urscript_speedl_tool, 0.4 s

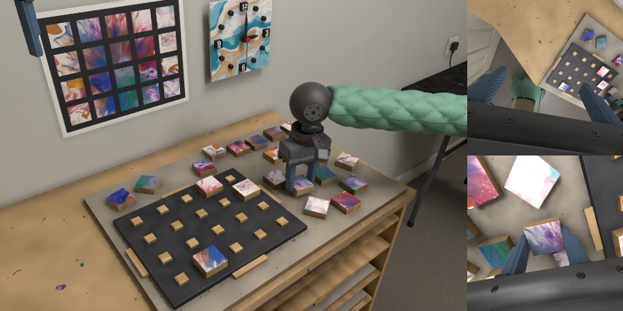R 162 567 723, 0 100 0, -91 0 -42, 47. L -315 181 487, 0 100 0, 58 0 81, 110. Camera 611, 0 56 83, 100 -1 0

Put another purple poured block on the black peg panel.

speedl(in_tool([-0.017, 0.104, -0.075, 0.01, 0.00, 0.93]), a=5) # right
rq_move(160) # right
speedl(in_tool([-0.002, -0.002, -0.001, 0.00, 0.00, 0.00]), a=5) # left
rq_move(0) # left
